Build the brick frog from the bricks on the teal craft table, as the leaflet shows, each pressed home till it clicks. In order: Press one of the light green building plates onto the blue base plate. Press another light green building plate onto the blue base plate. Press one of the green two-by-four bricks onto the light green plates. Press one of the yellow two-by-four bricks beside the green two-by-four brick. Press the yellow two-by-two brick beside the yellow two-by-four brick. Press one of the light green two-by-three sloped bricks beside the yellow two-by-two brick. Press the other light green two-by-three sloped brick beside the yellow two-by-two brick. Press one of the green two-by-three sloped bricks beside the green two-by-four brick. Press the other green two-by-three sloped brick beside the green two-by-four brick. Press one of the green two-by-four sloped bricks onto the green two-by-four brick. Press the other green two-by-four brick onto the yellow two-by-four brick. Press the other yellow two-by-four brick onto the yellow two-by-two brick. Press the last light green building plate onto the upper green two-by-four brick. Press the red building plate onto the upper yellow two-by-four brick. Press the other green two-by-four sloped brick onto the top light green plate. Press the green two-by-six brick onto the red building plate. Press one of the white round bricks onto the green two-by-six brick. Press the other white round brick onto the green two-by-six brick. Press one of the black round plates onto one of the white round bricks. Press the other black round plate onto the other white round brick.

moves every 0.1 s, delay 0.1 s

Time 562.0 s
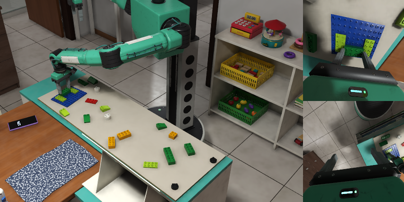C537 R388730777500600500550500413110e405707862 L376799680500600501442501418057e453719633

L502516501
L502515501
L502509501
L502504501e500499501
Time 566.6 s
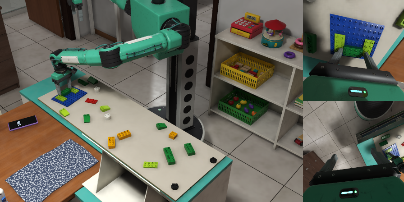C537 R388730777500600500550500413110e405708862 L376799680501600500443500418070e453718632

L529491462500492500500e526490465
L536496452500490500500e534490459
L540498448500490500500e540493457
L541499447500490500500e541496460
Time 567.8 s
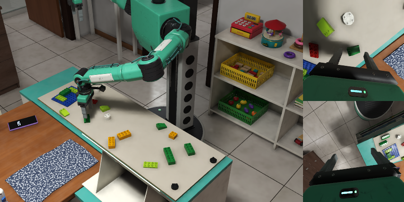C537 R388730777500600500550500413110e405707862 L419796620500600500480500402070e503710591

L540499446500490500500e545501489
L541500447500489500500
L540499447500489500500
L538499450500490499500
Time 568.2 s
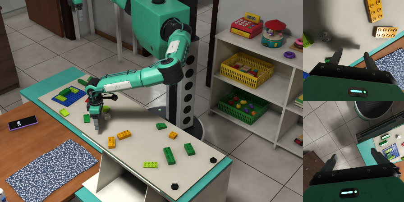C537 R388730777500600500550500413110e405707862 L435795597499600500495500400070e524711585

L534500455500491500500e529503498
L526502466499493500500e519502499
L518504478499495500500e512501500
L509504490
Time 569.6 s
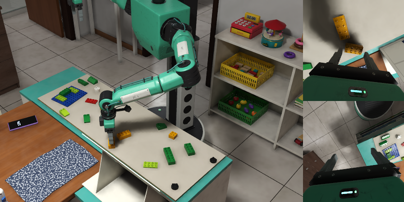C537 R388730777500600500550500413110e405707862 L450797576500600500510500401070e539712584

hold
hold
L501499500
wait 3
L501504500
L501508500
L500509500
L500507500
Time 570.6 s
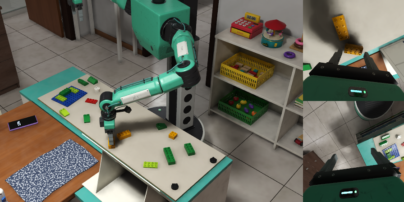C537 R388730777500600500550500413110e405707862 L450799576500600500510500401070e539713584

L501505500
L501503500
hold
hold
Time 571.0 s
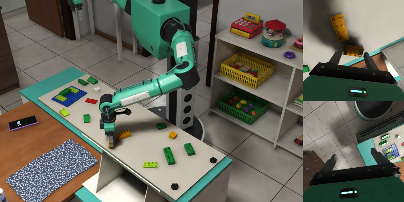C537 R388730777500600500550500413110e405707862 L450801575500600500510500401070e538714584

L501499501500500500460
L501499501500500500460
L501499501500500500460
L501499501500500500490
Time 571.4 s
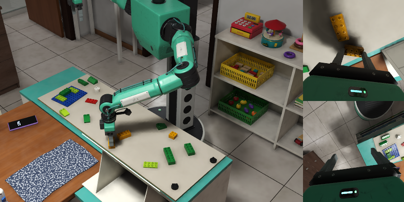C537 R388730777500600500550500413110e405707862 L450802575500600500510500401057e538714584

L500499501500500500490
L500499500500500500490
hold
hold
hold
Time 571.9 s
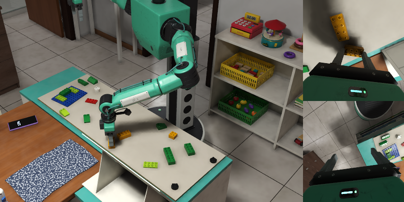C537 R388730777500600500550500413110e405707862 L450802575500600500510500401057e538714584

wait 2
L501489501
L499480504500501500500
L491475515500503500500
L482478527500506500500e484489501
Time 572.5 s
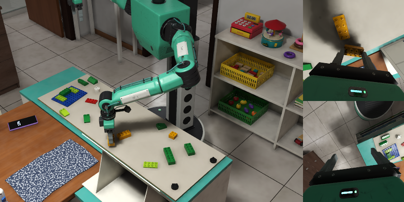C537 R388730777500600500550500413110e405707862 L450797576500600500510500400057e539713584

L472485540500508500500
L466492549500510500500
L464497553500511500500
L463498554501511500500e456498506
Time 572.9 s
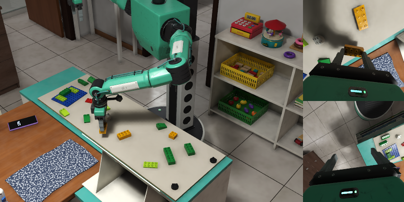C537 R388730777500600500550500413110e405708862 L438791594500600500497500400057e529710585

L463499553501511500500e453495509
L463499554500511501500e451496512
L464499553500511501500e451499515
L464499553500511500500e450501518
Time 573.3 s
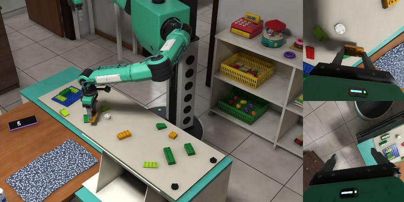C537 R388730777500600500550500413110e405707862 L422791617500600500481500402057e510708589

L463499553501512500500e450502521
L463499554501512501500e450504524
L464500553500511501500e452504527
L464499553500511501500e450504532
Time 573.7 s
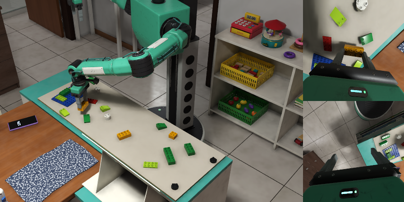C537 R388730777500600500550500413110e405707862 L407791639500600501465501406057e489709597

L464499552500511500500e452505535
L464498552500511500500e455507537
L466499550500510501500e459506538
L470500545500509501500
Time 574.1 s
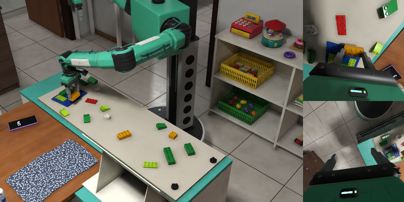C537 R388730777500600500550500413110e405707862 L393791659501600501452501412057e470710612

L477501534501507501500
L486503522501505501500
L494502510
hold
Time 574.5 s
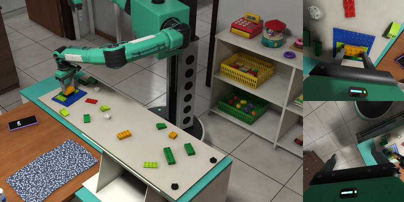C537 R388730778500600500550500413110e405707862 L383793675500600501443501418057e459713624

L501499500
hold
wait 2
L502499499
L502499498
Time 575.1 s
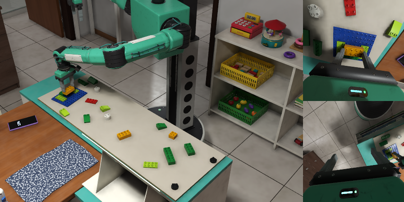C537 R388730777500600500550500413110e405707862 L383793675500600501443501418057e458713624

hold
hold
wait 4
L502502501499501500500
L502506502
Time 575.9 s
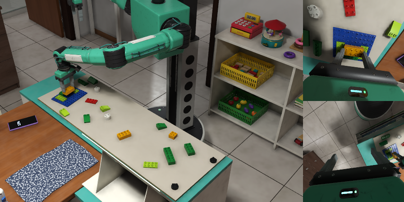C537 R388730777500600500550500413110e405707862 L383793675500600501443501418057e459713624

L502510502497500501500
L501511502496500503500
L501509502e496501505
L501506501499500501500
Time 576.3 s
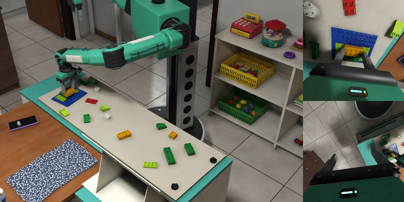C537 R388730777500600500550500413110e405707862 L383797676498600497442496419057e458715625

L501503501
L502502502
L501501502502500499500
L501501501504500497500
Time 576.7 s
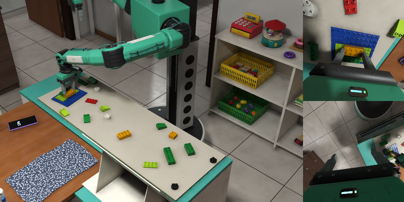C537 R388730777500600500550500413110e405707862 L383799676498600497442496419057e457715626

L500502500
L500503500
L500509499500500500500
L501514499
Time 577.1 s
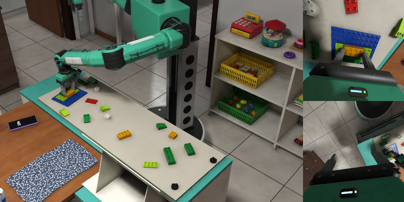C537 R388730777500600500550500413110e405707862 L383799677500600500442500418057e457717626

L501515499
hold
L501506499
L501500499
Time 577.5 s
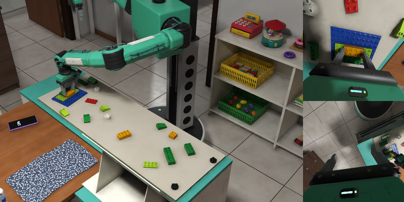C537 R388730778500600500550500413110e405707862 L383800677501600500442501418057e456718627

L501499499
hold
hold
hold
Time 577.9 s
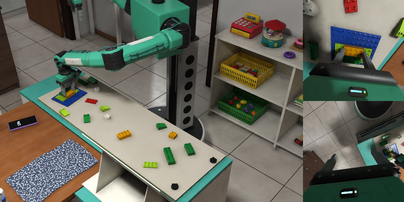C537 R388730777500600500550500413110e405707862 L382800677501600500442501419057e457718626

L502499499500500500513
hold
L501499500
hold
